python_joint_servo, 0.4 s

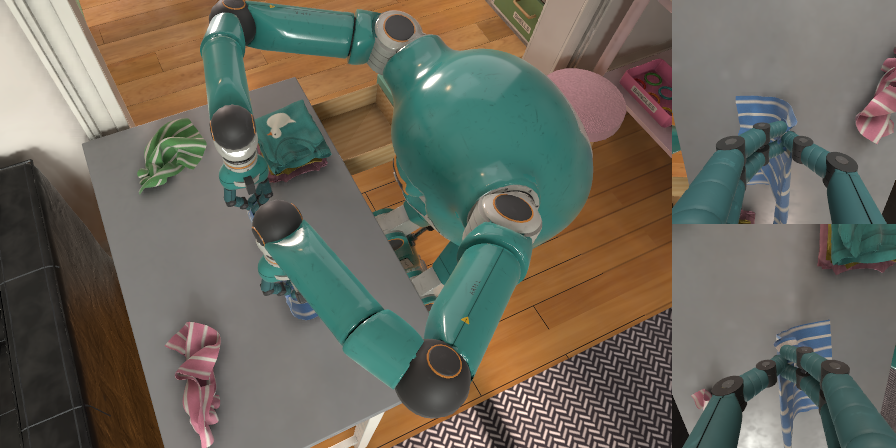R joints 127 51 -70 104 -79 97 79, 476 -41 842, -1 -1 -100, -100 -7 1, 0, tips 0 -5 145, 12 4 147, -12 2 146. L joints 136 74 -86 118 -71 87 77, 457 158 841, -1 1 -100, 100 8 -1, 0, tips 0 6 145, 12 -5 147, -12 -5 146. Torso joints 277. Base. Camera 516 537 1740, -18 -46 -87, -94 33 2
right.servo_j([2.214, 0.888, -1.217, 1.819, -1.373, 1.692, 1.374])
right.gripper.move(0.000)
right.move_thumb(0.000, -0.005, 0.145)
right.move_index(0.012, 0.004, 0.147)
right.move_middle(-0.012, 0.002, 0.146)
left.servo_j([2.376, 1.287, -1.496, 2.052, -1.246, 1.519, 1.345])
left.gripper.move(0.000)
left.move_thumb(0.000, 0.006, 0.145)
left.move_index(0.012, -0.005, 0.147)
left.move_middle(-0.012, -0.005, 0.146)
torso.move(0.277)
base.move(0.000, 0.000, 0.000)

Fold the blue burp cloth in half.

right.servo_j([2.184, 0.839, -1.256, 1.658, -1.442, 1.662, 1.243])
right.move_thumb(0.000, 0.020, 0.129)
right.move_index(0.012, -0.018, 0.135)
right.move_middle(-0.012, -0.016, 0.135)
left.servo_j([2.322, 1.233, -1.529, 1.906, -1.306, 1.488, 1.240])
left.move_thumb(0.000, -0.017, 0.131)
left.move_index(0.012, 0.015, 0.136)
left.move_middle(-0.012, 0.014, 0.136)
